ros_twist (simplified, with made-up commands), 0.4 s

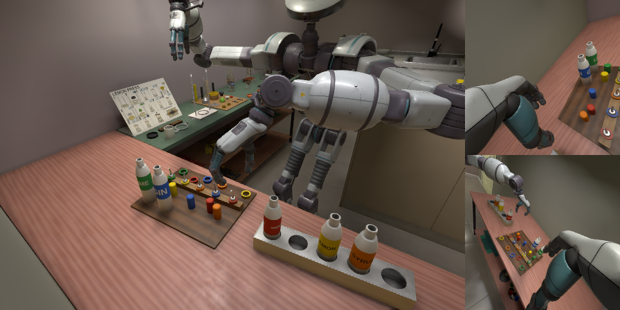R 539 -363 516, 0 0 -100, 74 68 0, 119, tips 21 -14 152, 30 130 154, 6 130 155. L 761 223 268, 0 0 -100, -97 26 0, 66, tips 21 -15 153, 34 -101 155, 9 -101 155. Base. Camera 1130 661 677, -55 -66 -52, -75 66 -4

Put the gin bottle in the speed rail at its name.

right_twist: {linear: {x: 0.000, y: 0.000, z: 0.000}, angular: {x: 0.00, y: 0.00, z: 0.00}}
right_gripper: {position: 0.119}
right_thumb: {thumb_x: 0.000, thumb_y: 0.000, thumb_z: 0.000}
right_index: {index_x: 0.000, index_y: 0.000, index_z: 0.000}
right_middle: {middle_x: 0.000, middle_y: 0.000, middle_z: 0.000}
left_twist: {linear: {x: 0.094, y: -0.217, z: 0.007}, angular: {x: 0.00, y: 0.00, z: -0.09}}
left_gripper: {position: 0.066}
left_thumb: {thumb_x: 0.000, thumb_y: 0.000, thumb_z: 0.000}
left_index: {index_x: 0.000, index_y: 0.000, index_z: 0.000}
left_middle: {middle_x: 0.000, middle_y: 0.000, middle_z: 0.000}
cmd_vel: {linear: {x: 0.000, y: 0.000}, angular: {z: 0.000}}
